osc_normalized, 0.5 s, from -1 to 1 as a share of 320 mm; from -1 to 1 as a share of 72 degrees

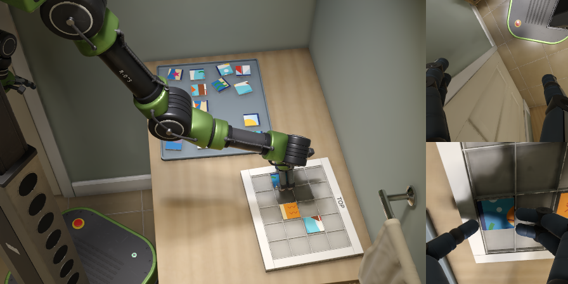R 371 -586 834, 0 0 -100, -76 -65 0, 46, tips 0 -32 130, 12 31 131, -12 31 131. L 157 225 915, 21 1 -98, -98 -5 -21, 126, tips 0 75 145, 12 -74 147, -12 -74 147. Base. Camera -559 -908 2253, 53 31 -79, 51 -86 0

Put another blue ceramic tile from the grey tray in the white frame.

[0.096, 0.363, 0.069, -0.001, 0.002, -0.029, 0.25, 0.000, 0.000, 0.000, 0.000, 0.000, 0.000, 0.000, 0.000, 0.000, 0.000, 0.001, 0.000, 0.000, 0.000, 0.000, -1.00, 0.000, 0.000, 0.000, 0.000, 0.000, 0.000, 0.000, 0.000, 0.000, 0.000, 0.000, 0.000]
